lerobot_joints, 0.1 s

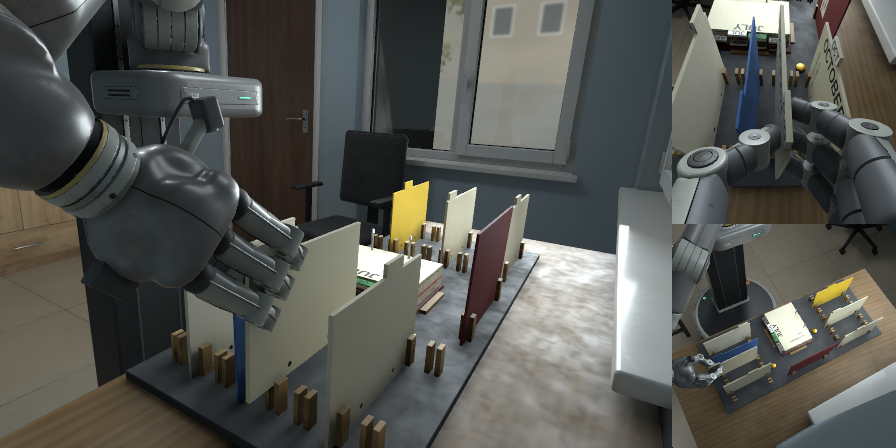R joints 32 73 -27 63 18 118 -109, 559 -287 175, 6 76 -65, 100 -4 5, 0, tips 0 -12 175, 30 10 178, 0 10 177, -30 9 178. Torso joints 887. Base. Camera 827 -574 342, -52 81 -27, 84 55 4
{"j1.pos": 31.7, "j2.pos": 72.8, "j3.pos": -27.2, "j4.pos": 63.1, "j5.pos": 17.8, "j6.pos": 118.2, "j7.pos": -109.2, "grip.pos": 0, "thumb_x.pos": 0.0, "thumb_y.pos": -12.4, "thumb_z.pos": 175.2, "index_x.pos": 30.3, "index_y.pos": 9.7, "index_z.pos": 177.8, "middle_x.pos": 0.0, "middle_y.pos": 9.6, "middle_z.pos": 177.5, "ring_x.pos": -30.3, "ring_y.pos": 9.3, "ring_z.pos": 177.5, "t1.pos": 887.3, "forward.pos": 0.0, "left.pos": 0.0, "turn_left.pos": 0.0}

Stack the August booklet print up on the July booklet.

{"j1.pos": 31.6, "j2.pos": 69.8, "j3.pos": -27.3, "j4.pos": 65.0, "j5.pos": 15.9, "j6.pos": 122.1, "j7.pos": -108.5, "grip.pos": 0, "thumb_x.pos": 0.0, "thumb_y.pos": 14.1, "thumb_z.pos": 160.5, "index_x.pos": 30.3, "index_y.pos": -5.2, "index_z.pos": 170.7, "middle_x.pos": 0.0, "middle_y.pos": -4.2, "middle_z.pos": 171.7, "ring_x.pos": -30.3, "ring_y.pos": -4.2, "ring_z.pos": 171.3, "t1.pos": 887.1, "forward.pos": 0.0, "left.pos": 0.0, "turn_left.pos": 0.0}
